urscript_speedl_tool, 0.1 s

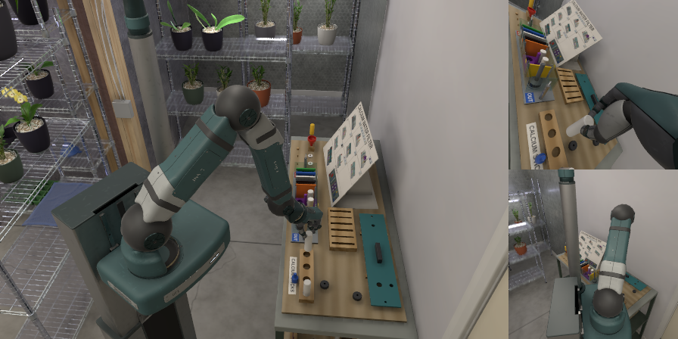R 146 1003 904, 2 100 1, 87 -3 49, 10, tips 15 29 124, 15 64 126, 6 44 66. Base. Camera 1236, -2 63 77, 100 3 0

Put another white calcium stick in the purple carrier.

speedl(in_tool([0.197, 0.134, -0.001, 0.03, 0.03, -0.41]), a=5)
rq_move(255)
set_thumb([0.000, 0.000, 0.000])
set_index([0.000, 0.000, 0.000])
set_middle([0.000, 0.000, 0.000])
set_base([0.000, 0.000, 0.00])
